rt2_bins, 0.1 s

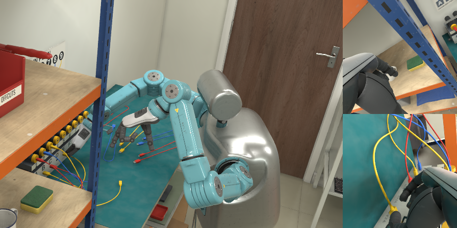R 695 -212 832, 47 -21 -86, 33 94 -5, 13, tips 18 27 106, 17 67 108, 6 43 74. L 475 299 1210, 0 0 -100, -100 0 0, 72, tips 15 12 123, 16 -105 124, 6 -44 74. Base. Camera 565 1471 1938, -14 -88 -46, -99 9 14

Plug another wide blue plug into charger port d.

0 120 126 130 128 128 128 221 127 127 128 128 129 128 128 128 128 128 128 128 128 128 128 64 128 128 128 128 128 128 128 128 128 128 128 128
